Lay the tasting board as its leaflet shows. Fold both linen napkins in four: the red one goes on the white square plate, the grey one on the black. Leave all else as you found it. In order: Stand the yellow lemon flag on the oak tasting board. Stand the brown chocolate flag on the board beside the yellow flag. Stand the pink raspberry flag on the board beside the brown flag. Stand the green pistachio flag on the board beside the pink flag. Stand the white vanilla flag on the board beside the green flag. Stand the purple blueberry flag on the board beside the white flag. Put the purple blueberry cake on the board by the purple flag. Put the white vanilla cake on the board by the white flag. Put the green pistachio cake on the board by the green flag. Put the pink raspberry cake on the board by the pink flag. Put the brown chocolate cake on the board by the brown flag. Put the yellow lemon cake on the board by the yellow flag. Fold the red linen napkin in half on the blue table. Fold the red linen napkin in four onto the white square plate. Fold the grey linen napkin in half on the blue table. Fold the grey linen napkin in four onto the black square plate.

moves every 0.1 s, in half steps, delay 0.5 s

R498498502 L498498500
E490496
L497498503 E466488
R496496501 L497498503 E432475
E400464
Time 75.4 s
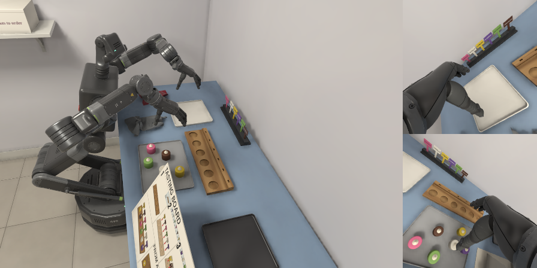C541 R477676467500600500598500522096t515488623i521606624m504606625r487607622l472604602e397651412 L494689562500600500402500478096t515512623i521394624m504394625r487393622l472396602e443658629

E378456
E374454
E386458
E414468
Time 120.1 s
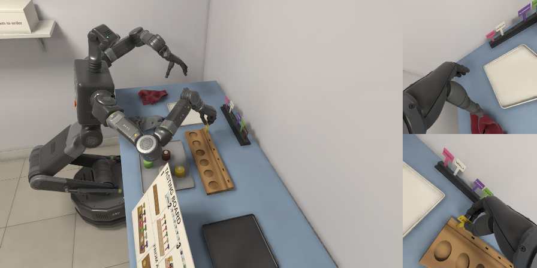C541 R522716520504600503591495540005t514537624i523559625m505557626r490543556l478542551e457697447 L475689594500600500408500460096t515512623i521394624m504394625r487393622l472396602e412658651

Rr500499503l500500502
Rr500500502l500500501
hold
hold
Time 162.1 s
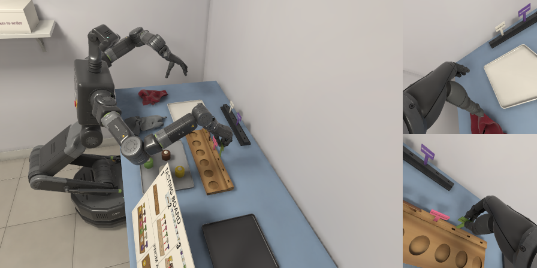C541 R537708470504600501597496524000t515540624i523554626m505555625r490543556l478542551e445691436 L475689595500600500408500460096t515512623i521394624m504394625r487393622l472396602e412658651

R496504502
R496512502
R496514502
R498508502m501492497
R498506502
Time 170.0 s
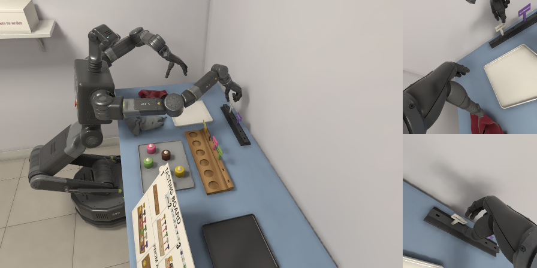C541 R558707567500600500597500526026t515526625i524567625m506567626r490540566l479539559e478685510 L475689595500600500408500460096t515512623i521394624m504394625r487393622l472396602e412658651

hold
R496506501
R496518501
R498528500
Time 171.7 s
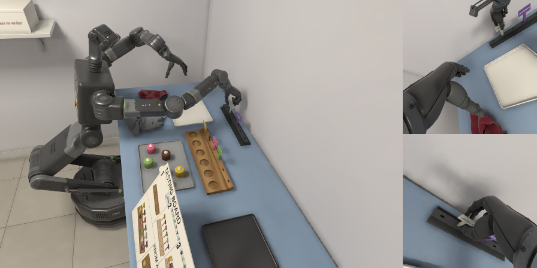C541 R559716569500600500597500526024t515527625i524566625m506566626r490540566l479539559e478689513 L475689595500600500408500460096t515512623i521394624m504394625r487393622l472396602e412658651

Rt500505500i500494500m500494500
Rt500506500i500494500m500495500
Rt501508497i499497498m500497498r500500499
Rt502516494i498495497m499494496r500500497l500501498
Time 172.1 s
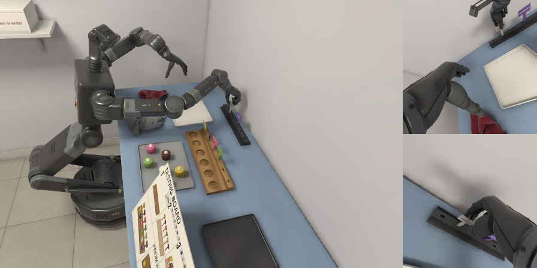C541 R559716569500600500597500526010t515535625i524560626m506559626r490540566l479539559e478689513 L475689595500600500408500460096t515512623i521394624m504394625r487393622l472396602e412658651

Rt503522490i497492496m499491494l501500497
Rt502520491i498491496r500500497l501501497
Rt502520492i498489496m499489495r500500497l501501498
Rm498489495r500500497l500500498
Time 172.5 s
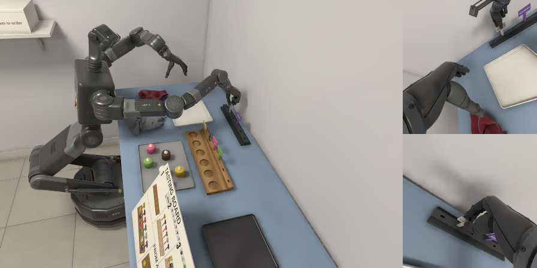C541 R559716569500600500597500526001t515538626i524554626m507554627r490540566l479539559e478689513 L475689595500600500408500460096t515512623i521394624m504394625r487393622l472396602e412658651

Rr500500497l500500498
R496498499
Rr500501497l500501498
hold
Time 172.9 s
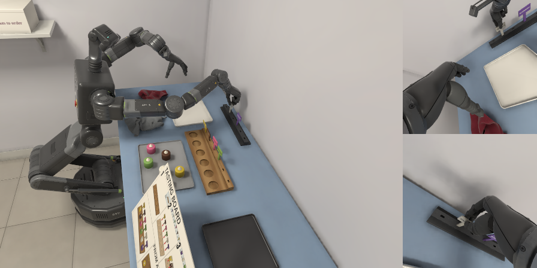C541 R559716569500600500597500526000t515540624i523555625m507554625r490540563l479539557e478689513 L475689595500600500408500460096t515512623i521394624m504394625r487393622l472396602e412658651

hold
R496486501r499501498l500501498
R496474501
R496462501
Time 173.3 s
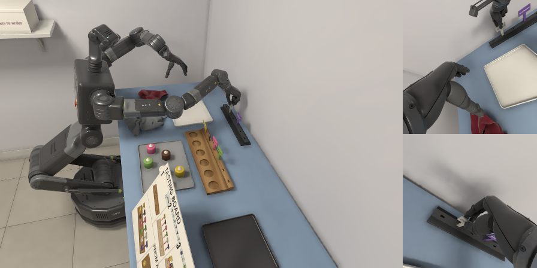C541 R559716569500600500597500526000t515540624i524553625m506553626r490540560l479540554e478689512 L475689595500600500408500460096t515512623i521394624m504394625r487393622l472396602e412658651

R496460501
R498460500
R496468501
R496480501
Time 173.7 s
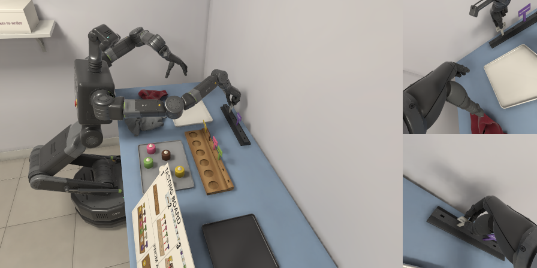C541 R559716569500600500597500526000t515540624i524553625m505553626r490541557l478541552e478689512 L475689595500600500408500460096t515512623i521394624m504394625r487393622l472396602e412658651

hold
R498496498
hold
R496496497
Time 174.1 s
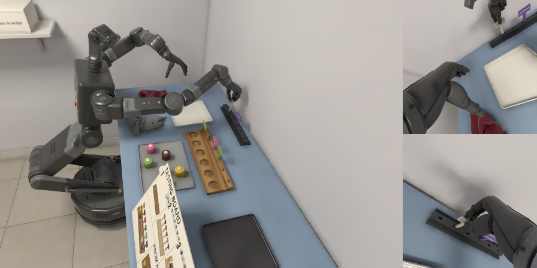C541 R559708569500600500597500526000t515540624i524553625m505553626r490542556l478542551e477684514 L475689595500600500408500460096t515512623i521394624m504394625r487393622l472396602e412658651

R494498483
R493498465
R494498450e503510449
R493496444
R490494439
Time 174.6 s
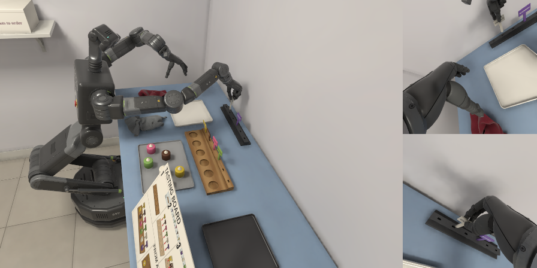C541 R559706569500600500597500526000t514540624i524553625m505553626r490542556l478542551e477683515 L475689595500600500408500460096t515512623i521394624m504394625r487393622l472396602e412658651

R490496435
R489496429500500498500
R488494425
R488496421500498500500
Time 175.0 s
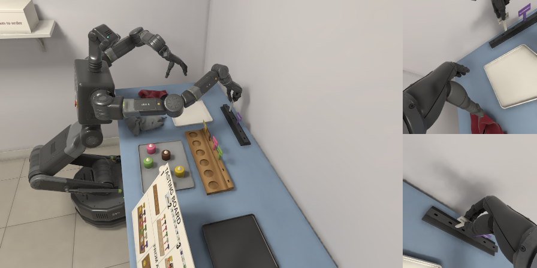C541 R558706563500600500597500526000t514540624i524553625m505553626r490542556l478542551e478685508 L475689595500600500408500460096t515512623i521394624m504394625r487393622l472396602e412658651

R489494419
R489496417
R489494415502500500500e481504434
R488494411
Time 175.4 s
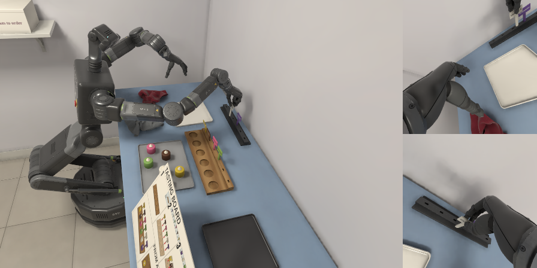C541 R557706549501600500597499526000t514540624i524553625m505553626r490542556l478542551e478688495 L475689594500600500408500460096t515512623i521394624m504394625r487393622l472396602e412658651

R486494411500500498500
R486496411
R488494409
R488496409500498500500
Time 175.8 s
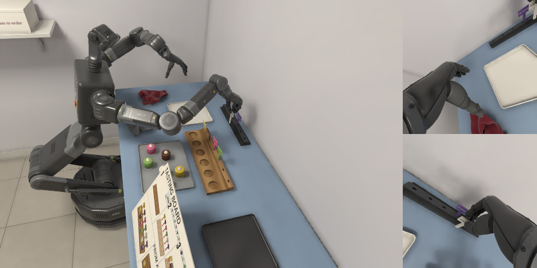C541 R555705532501600500596499527000t514540624i524553625m505553626r490542556l478542551e476691481 L475689594500600500408500460096t515512623i521394624m504394625r487393622l472396602e412658651

R488494409
R488494411
R489494413
R489496415500500500500
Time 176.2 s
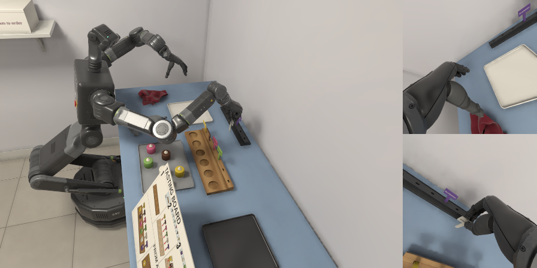C541 R553705514502600501596498527000t514540624i524553625m505553626r490542556l478542551e470692467 L475689594500600500408500460096t515512623i521394624m504394625r487393622l472396602e412658651

R487496417
R488496421500500498500
R490494423
R491494429e474490473
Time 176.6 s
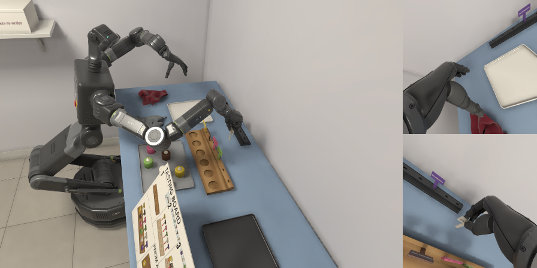C541 R551704495502600501596497527000t514540624i524553625m505553626r490542556l478542551e464692456 L475689594500600500408500460096t515512623i521394624m504394625r487393622l472396602e412658651

R489496433502498500500e479488477
R490494437e482492482
R491494443500500498500e488498487
R491496449
